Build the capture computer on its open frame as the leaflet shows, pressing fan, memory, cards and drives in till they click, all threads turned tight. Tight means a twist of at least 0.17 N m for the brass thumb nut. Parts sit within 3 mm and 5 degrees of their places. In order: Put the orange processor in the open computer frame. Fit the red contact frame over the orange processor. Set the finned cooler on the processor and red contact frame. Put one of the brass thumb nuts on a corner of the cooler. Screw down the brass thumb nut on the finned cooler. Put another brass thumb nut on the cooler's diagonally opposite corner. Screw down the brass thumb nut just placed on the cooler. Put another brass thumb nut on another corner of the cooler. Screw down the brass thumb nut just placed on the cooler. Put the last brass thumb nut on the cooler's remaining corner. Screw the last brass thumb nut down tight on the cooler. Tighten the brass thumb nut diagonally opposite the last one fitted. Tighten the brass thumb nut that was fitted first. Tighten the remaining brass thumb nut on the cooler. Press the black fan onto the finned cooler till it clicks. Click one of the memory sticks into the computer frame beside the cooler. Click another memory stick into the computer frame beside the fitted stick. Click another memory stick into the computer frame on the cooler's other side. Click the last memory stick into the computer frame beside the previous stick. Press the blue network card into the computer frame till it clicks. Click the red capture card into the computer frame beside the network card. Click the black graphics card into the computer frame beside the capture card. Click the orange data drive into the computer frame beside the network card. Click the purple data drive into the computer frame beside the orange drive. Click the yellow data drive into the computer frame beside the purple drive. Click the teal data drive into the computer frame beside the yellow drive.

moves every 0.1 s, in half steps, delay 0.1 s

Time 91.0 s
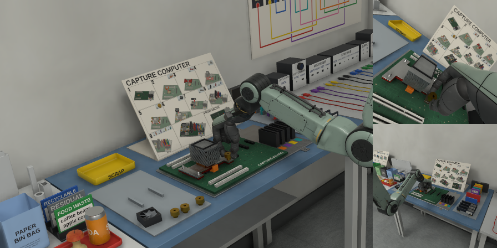C521 R512657595499600501442499581007t515537649i526573651m508554585r486550575e596625519

hold
Rt503499499i498502499
Rt502496499i498505499
Rt500496500i499505500
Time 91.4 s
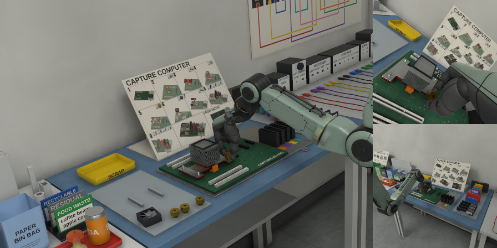C521 R513657595499600501442499581010t521535649i521575650m508554585r486550575e596625519

R500500500t494497500i505502500
Rt487502500i512498500
Rt484507500i516493500
Rt488509500i512492500
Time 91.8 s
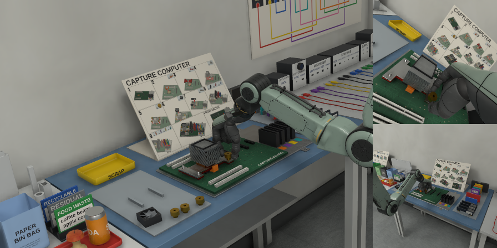C521 R512657595499600501442499581013t512534649i530577650m508554585r486550575e596625519

Rt496509500i504491500
Rt504510499i496490498
Rt509511499i494488497
Rt510507499i495492497
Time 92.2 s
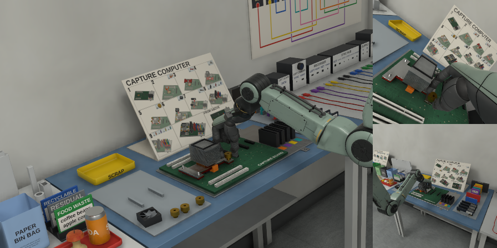C521 R512657595499600501442499581000t505543649i536568650m508554585r486550575e596625519

Ri495493497
Rt510506499i494493497
Rt511506499i494493497
Rt512507498i493493497
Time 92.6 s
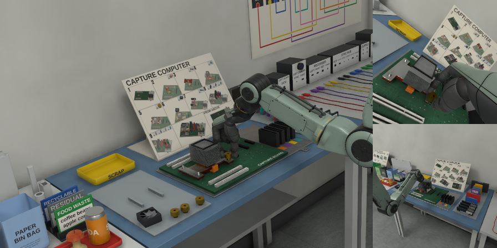C521 R512657595499600501442499581001t507541649i533569651m508554585r486550575e596625519

Rt513508497i493492496
Rt513509497i493491496
Rt512511497
Rt511512497i498489497
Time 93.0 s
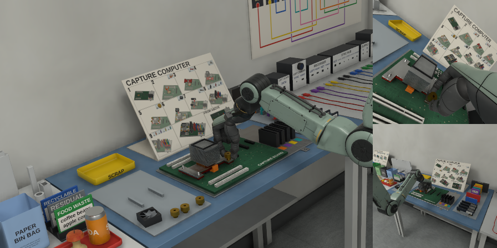C521 R512657595499600501442499581008t515536649i523574651m508554585r486550575e596625519

Rt505500499i499500500
Rt502497499i499503500
Rt501496500i499504500
Rt497497500i503503500
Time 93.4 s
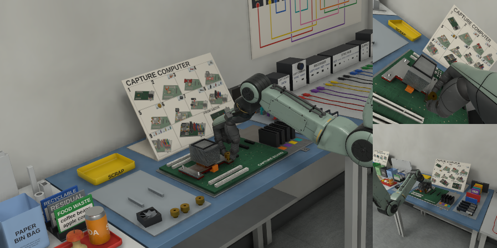C521 R513657595499600501442499581012t521534649i521577651m508554585r486550575e596625519

Rt489500500i509500500
Rt484505500i515495500
Rt485508500i514492500
Rt492509500i507492499
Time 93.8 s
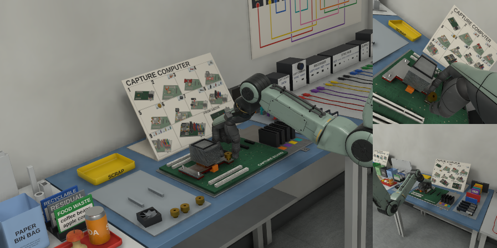C521 R512657595499600501442499581011t508535649i533575651m508554585r486550575e596625519

Rt501510499i499491498
Rt508512499i494489497
Rt509511498i494489497
Rt510506500i496493498
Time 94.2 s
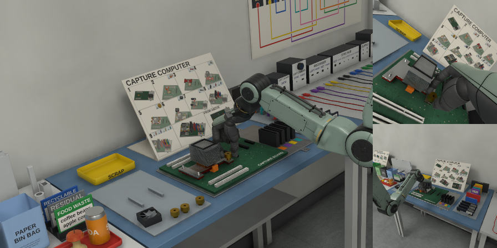C521 R512657595499600501442499581000t505544649i535567650m508554585r486550575e596625519

Rt510505499i495494497
Rt511505499i494494497
Rt512506498i494493497
Rt512507498i494493497
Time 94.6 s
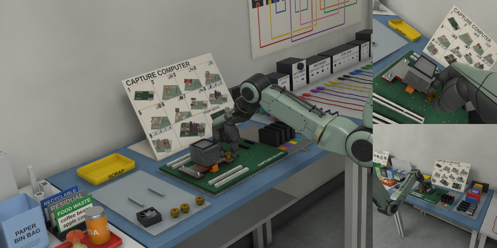C521 R512657595499600501442499581002t509541649i531570650m508554585r486550575e596625519

Rt512509497i493492497
Rt512510497i494491497
Ri496490497
Rt508512497
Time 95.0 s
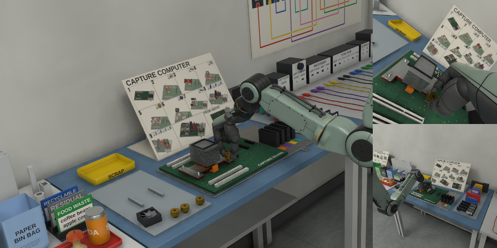C521 R512657595499600501442499581008t518537649i523573651m508554585r486550575e596625519

Rt504498500i499503500
Rt502495500i499505500
Rt499496499i500505499
Rt492498499i506502499
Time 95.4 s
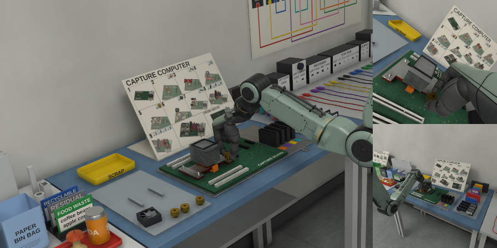C521 R512657595499600501442499581013t521533649i521577651m508554585r486550575e596625519

Rt486503500i513497500
Rt484507500i516493500
Rt489509500i510492500
Rt498510499i502491499
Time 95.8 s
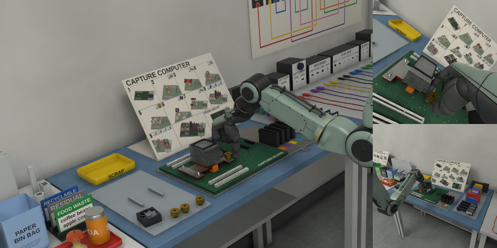C521 R512657595499600501442499581008t505537649i536574650m508554585r486550575e596625519

Rt506511499i496489498
Rt509511499i494488497
Rt510507500i495492498
Ri495493498
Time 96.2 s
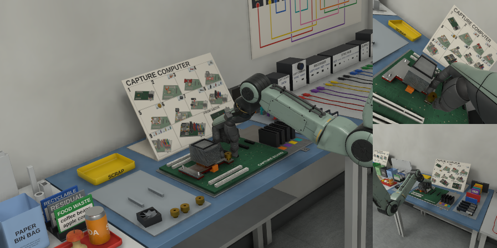C521 R512657595499600501442499581000t506543649i535567650m508554585r486550575e596625519

Rt510506499i494494497
Rt512506498i494493497
Rt513506497i493493496
Rt513508497i493492496
